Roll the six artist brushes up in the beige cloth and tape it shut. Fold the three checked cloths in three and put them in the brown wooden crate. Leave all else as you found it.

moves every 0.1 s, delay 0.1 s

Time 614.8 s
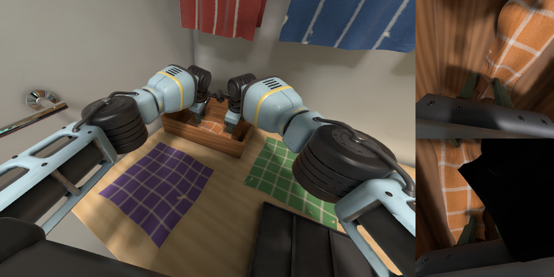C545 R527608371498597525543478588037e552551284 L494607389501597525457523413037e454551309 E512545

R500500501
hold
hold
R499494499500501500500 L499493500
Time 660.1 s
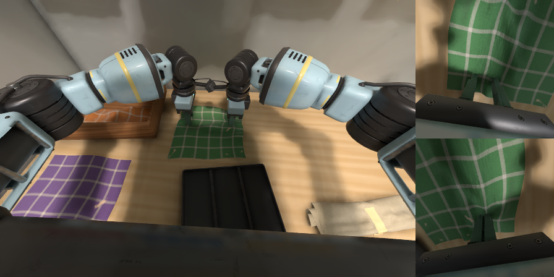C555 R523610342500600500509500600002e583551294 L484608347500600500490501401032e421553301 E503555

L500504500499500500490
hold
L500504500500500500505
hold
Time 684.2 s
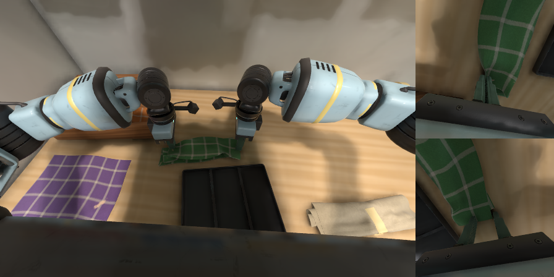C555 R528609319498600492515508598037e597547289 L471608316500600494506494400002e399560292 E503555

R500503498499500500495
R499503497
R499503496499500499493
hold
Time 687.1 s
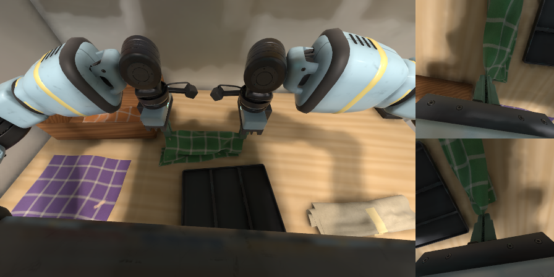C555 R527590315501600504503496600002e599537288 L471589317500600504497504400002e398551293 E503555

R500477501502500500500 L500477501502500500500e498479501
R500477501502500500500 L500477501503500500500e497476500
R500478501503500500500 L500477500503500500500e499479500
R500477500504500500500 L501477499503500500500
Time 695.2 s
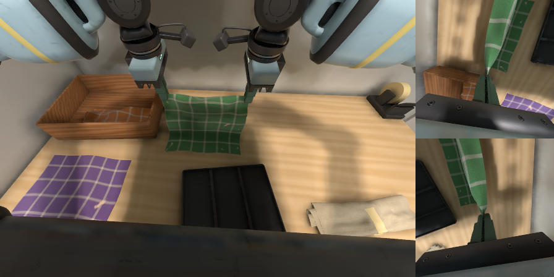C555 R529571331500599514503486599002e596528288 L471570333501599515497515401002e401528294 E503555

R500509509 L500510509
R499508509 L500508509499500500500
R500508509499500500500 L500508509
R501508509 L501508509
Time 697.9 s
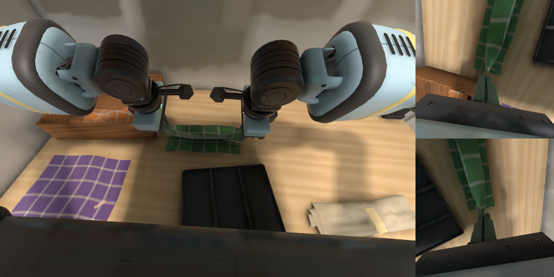C555 R527588314502595530505470595002e602535286 L470587318502595530494531405002e392536290 E503555

R500510486503500500500 L499510486503500500500
R499508488502500500500 L499508489
R499507491 L500507491
R499506493 L500506492
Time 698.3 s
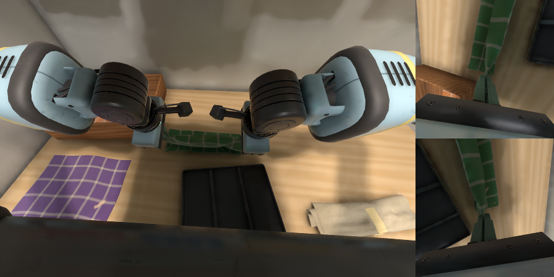C555 R527592309502594534505466594002e603537286 L469591312502594534494534406002e391538289 E503555

R500506493 L500506493
R500506493 L500506493
R500505493 L500505493
R500503496 L500503496
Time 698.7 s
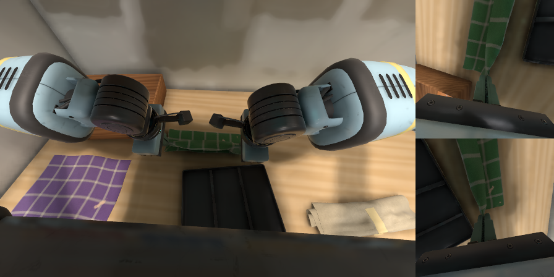C555 R527595306502594534505466594002e602538286 L469593309502594534494534406002e391539289 E503555

hold
hold
hold
R499504497498500500500 L499503496498500500500
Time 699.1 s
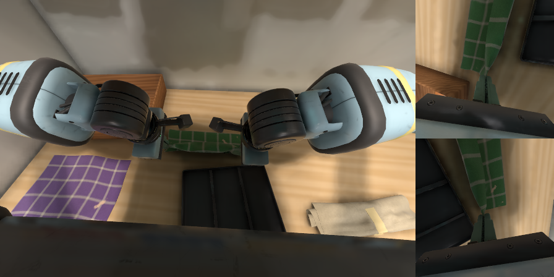C555 R527595305502594534505466594002e602538286 L469594308502594534494534406002e391540289 E503555

R499507494496501500500 L499506491496500500500e498500499
R499509493495501500500 L499508490495500500500
R499508494494500500500 L499508490494500500500
R500508495491500500500 L500508492492500500500
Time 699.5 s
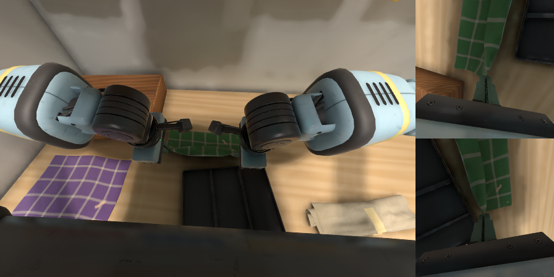C555 R526599303502596527506473596002e602541287 L469598305502596527494527404002e391541289 E503555

R500506497489500501500 L500506495490500501500
R500506498489500501500 L500506497488500501500
R500505498489500501500 L500505497488500500500
R499503500489500501500 L500503500489500500500
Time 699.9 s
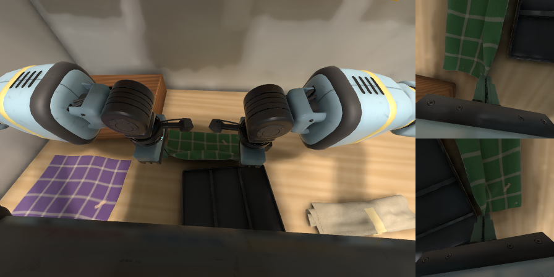C555 R526602301501599511506489599002e602543287 L469600303501599510494510401002e391543289 E503555

R500500504489500501500 L500500505490500501500
R500499506490500500500 L501499507490500501500
R501499506490500500500 L500499507490500500500
R500499506490500501500 L500499507490500500500
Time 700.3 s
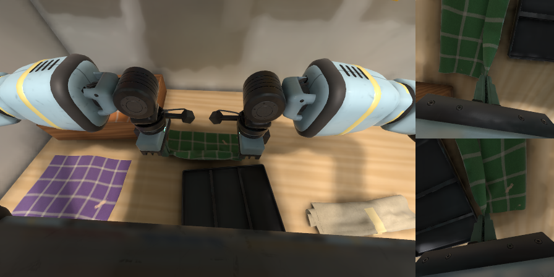C555 R526602303500600495506505600002e601544287 L469600305500600495494495400002e393543291 E503555

R500499506490500501500e495499503 L500499507490500500500
R500500508491500500500 L501500509491500501500e510499506
R501500510492500501500 L501501511492500501500
R501500511493500501500 L501501512493500500500
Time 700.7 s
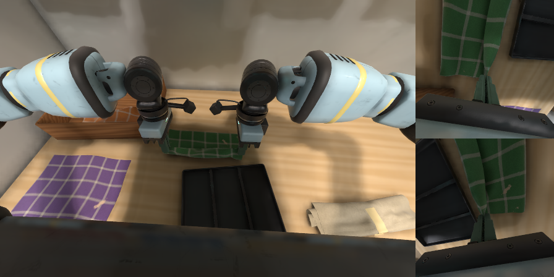C555 R527601307499598481506519598002e598544288 L469599309499598482495482402002e397543293 E503555

R501502511492500500500 L500502512492500500500
R500501511492500500500 L500501513493500501500
R500501511493500500500 L500502512493500501500
R501502510495500500500 L501503511495500500500
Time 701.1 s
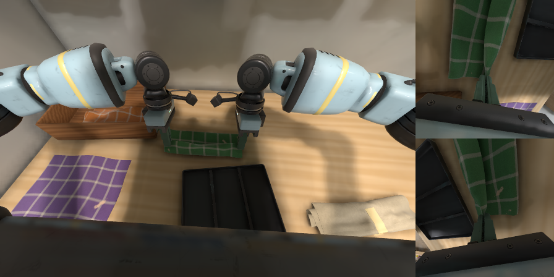C555 R527601312498595470506530595002e594546290 L469600314498596471495471405002e402545295 E503555

R501503509 L500503511497500500500
R501503509499500500500 L500502510
R500503509499500500500 L501502510499500500500
R500503509498500500500 L501503510499500500500
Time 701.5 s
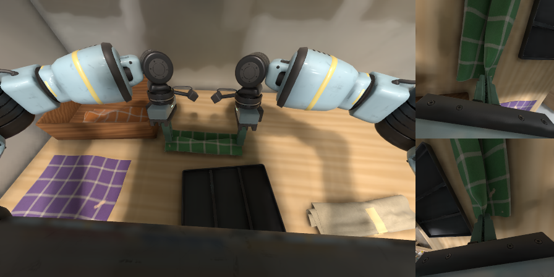C555 R527603316498595467506533594002e592547291 L470601319498595468495467406002e405546296 E503555

R501503509 L500503510
R501503508500500500500 L500503509
R500503507502500500500 L501503508501500500500
R500503507502500500500 L501503508502500500500
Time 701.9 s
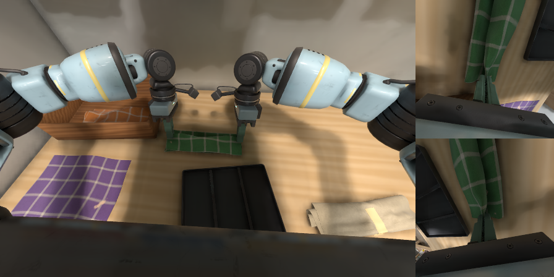C555 R527604319498594467506533594002e590548292 L470602323498594467495467406002e407547297 E503555

R501502507502500500500 L500503507502500500500
L500502504
hold
R500500500
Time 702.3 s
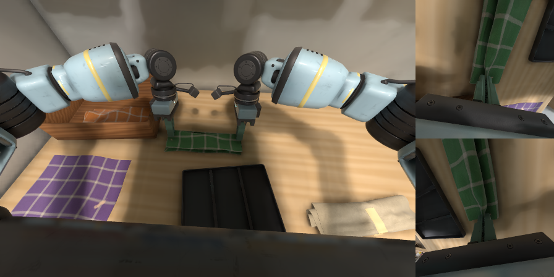C555 R527604321498595469506531595002e590548292 L470603325498595469495469405002e408547298 E503555

hold
L500500500501500500500
R500501500503500500500 L500501500503500500500
R500502500506500500500 L500501501505501500500
R500502500507500500500 L500502500507501500500e494496498
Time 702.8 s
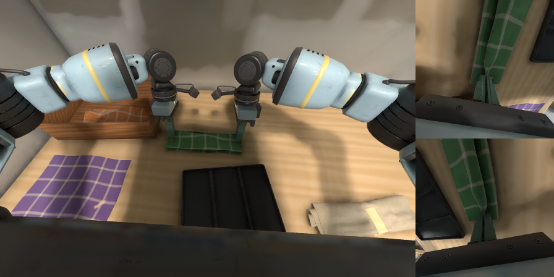C555 R528605321498596473506527596002e591548291 L470603325498596473494473404002e407547297 E503555

R500502501507500500510 L500502501507500499510
R500502503505500500507 L500501503505500499507
R500501505504500499507 L500501504503500500514
R500501505503500499500 L500501505503500500500
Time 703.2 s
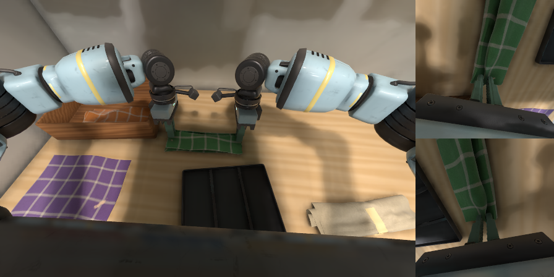C555 R528606322499598481506519598012e592547291 L470604326499598481494481402010e405546296 E503555

R500501505503500500514 L500501505503500500517
R500500505503500500500 L500500505503500500500
R500500505503500500509e499495501 L501501505503500500509
R500501505503500500500 L501501505503500500500
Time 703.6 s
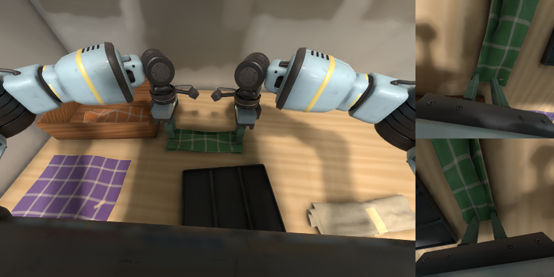C555 R527606324499599486506515599035e592546291 L470604328499599485494485401036e404545296 E503555

R501500505503500500500 L500499505503500500500
R501494504502500500500 L500493504503500500500
R500487503502500500500 L500487503
R500484502502500500500 L500485503502500499500
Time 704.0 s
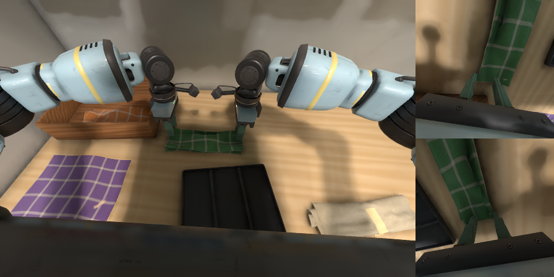C555 R528603326499599489506511599035e593544291 L470601330499599489494489401036e404544296 E503555

R499485502503500500500 L501485503503500499500e499489500
R495490501 L509490501
R490496500502500500500 L518496500501500500500
R488499500 L523500499501500500500
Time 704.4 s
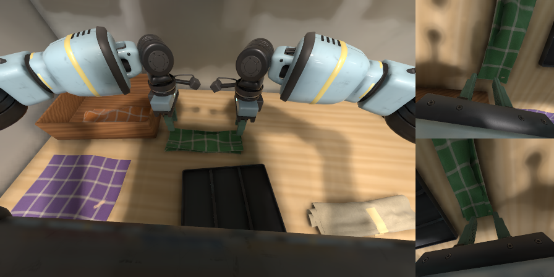C555 R526598327499600493506507600035e592542291 L474597330500600492494492401036e407541297 E503555

R488500500501500500500 L523500499502500500500
R488500499502500500500 L523499499502500500500
R488500499 L521499499
R493499500 L513500499501500500500
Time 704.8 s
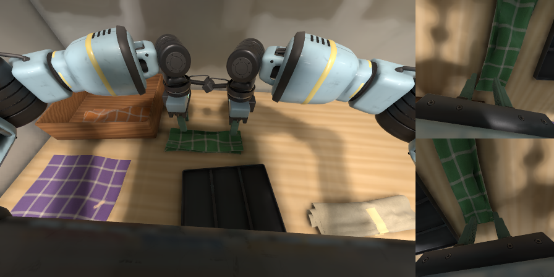C555 R520598326499600495506505600035e588542292 L484597330499600494494494400036e414541300 E503555

hold
R500500500
hold
R500501500500499500503 L500501500500500500503
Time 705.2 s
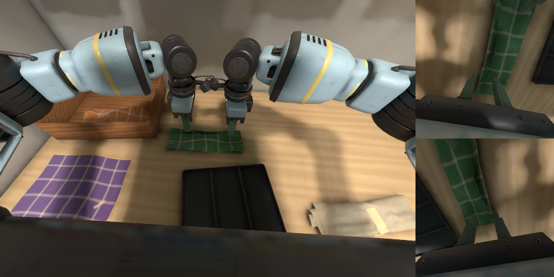C555 R520598326499600495506505600035e588542293 L485597330500600495494495400036e415541300 E503555

R500506502500498499500 L500506499
R500511503500497499500 L499512498500499500500
R500514504500497500500 L498514497
R501514504500497500500e499504500 L498513497
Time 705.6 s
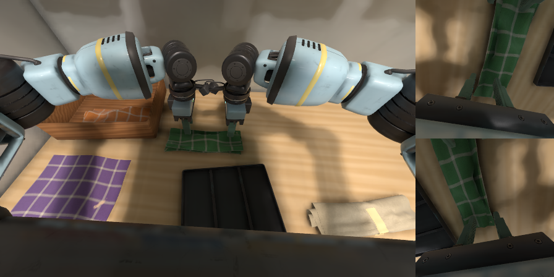C555 R520602327500600495502505600038e587544293 L484601329500600495495495400039e414543300 E503555

R501511502 L500511498
R500507501 L500508500
R500506501 L500505500
R500505501 L500505500e498499499
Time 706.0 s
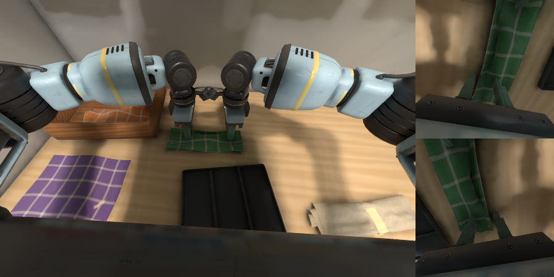C555 R520606328500600495501505600038e586545293 L484604329500600495495495400039e414545300 E503555

R500506500 L500506500
R500505499 L500505500
R500504499
L500501500
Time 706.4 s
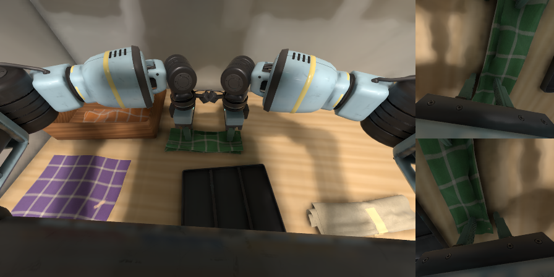C555 R520608328501600495501505600038e586546293 L484607328500600495495495400039e414546300 E503555

hold
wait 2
R500501500 L500501500
R500502500 L500502500
R500503500 L500503500
